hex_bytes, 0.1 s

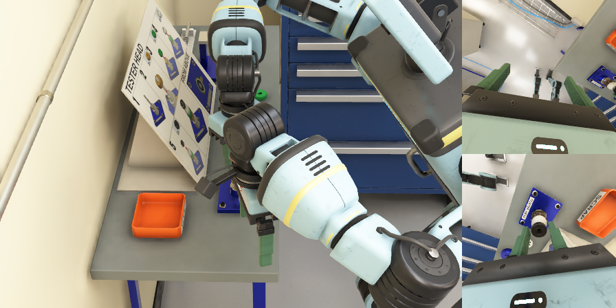R -14 986 1263, 0 100 0, -80 0 -60, 38. L 14 880 926, 0 100 0, -24 0 97, 110. Base. Camera 1091, -2 61 79, 100 3 0

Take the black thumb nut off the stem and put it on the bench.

800800800800800800FB4800800800800800800000800800800
